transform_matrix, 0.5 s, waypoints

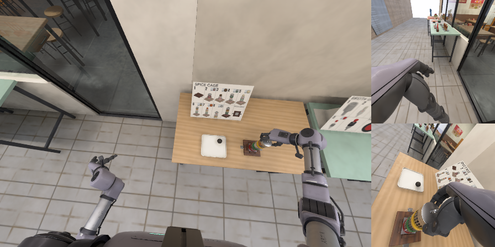R 441 -483 211, -1 -1 -100, 47 88 -2, 50, tips 14 13 125, 23 78 125, 5 77 125, -11 40 59, -27 38 55. L 258 476 228, 57 6 -82, 23 -97 10, 96, tips 15 12 123, 26 -105 124, 5 -106 125, -16 -106 122, -40 -102 103. Base. Camera 216 5 992, 36 3 -93, 9 -100 0
right matrix: -0.884 0.468 -0.009 0.441 0.468 0.884 -0.012 -0.483 0.003 -0.015 -1.000 0.211; gripper: 0.050; thumb: 0.014 0.013 0.125; index: 0.023 0.078 0.125; middle: 0.005 0.077 0.125; ring: -0.011 0.040 0.059; little: -0.027 0.038 0.055
left matrix: 0.785 0.235 0.574 0.258 0.247 -0.967 0.057 0.476 0.568 0.097 -0.817 0.228; gripper: 0.096; thumb: 0.015 0.012 0.123; index: 0.026 -0.105 0.124; middle: 0.005 -0.106 0.125; ring: -0.016 -0.106 0.122; little: -0.040 -0.102 0.103
base: 0.000 0.000 0.000

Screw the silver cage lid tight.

right matrix: -0.058 0.998 -0.002 0.440 0.998 0.058 -0.004 -0.482 -0.004 -0.003 -1.000 0.211; gripper: 0.036; thumb: 0.017 0.042 0.119; index: 0.022 0.061 0.122; middle: 0.005 0.062 0.121; ring: -0.011 0.041 0.057; little: -0.027 0.039 0.052
left matrix: 0.785 0.235 0.573 0.258 0.247 -0.967 0.059 0.476 0.568 0.096 -0.817 0.228
